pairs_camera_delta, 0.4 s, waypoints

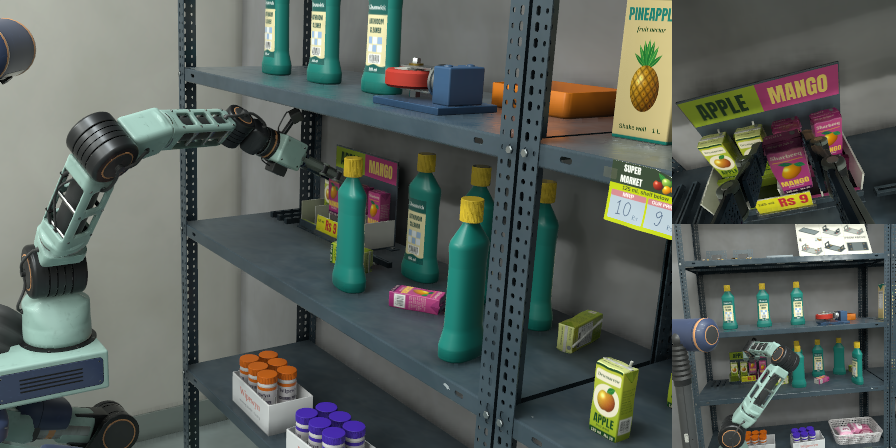R -6 -108 1890, 72 32 62, 58 23 -78, 45. Base. Camera 532, 3 -97 -25

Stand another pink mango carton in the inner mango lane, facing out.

position x=+10 y=+14 z=+11 rotation rx=-1.3 ry=+2.6 rz=+2.3 grip=-2
